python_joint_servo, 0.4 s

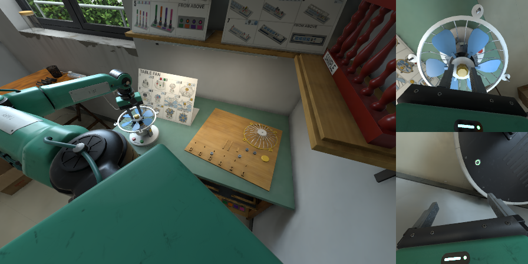R joints -52 10 -5 78 8 -26 44, -81 -305 435, 0 1 -100, 64 77 1, 110. L joints 94 117 -104 106 -95 81 -117, 264 704 955, 0 0 -100, -96 28 0, 36. Torso joints 684. Base. Head 46 49. Camera 104 59 1472, 46 47 -75, 72 -70 0
right.servo_j([-0.902, 0.181, -0.082, 1.369, 0.135, -0.455, 0.761])
right.gripper.move(0.110)
left.servo_j([1.642, 2.035, -1.816, 1.842, -1.652, 1.405, -2.040])
left.gripper.move(0.036)
torso.move(0.684)
base.move(0.000, 0.000, 0.000)
head.move(0.800, 0.848)

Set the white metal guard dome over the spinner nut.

right.servo_j([-0.901, 0.182, -0.083, 1.368, 0.136, -0.454, 0.761])
left.servo_j([1.644, 2.035, -1.754, 1.864, -1.638, 1.468, -2.023])
head.move(0.799, 0.849)
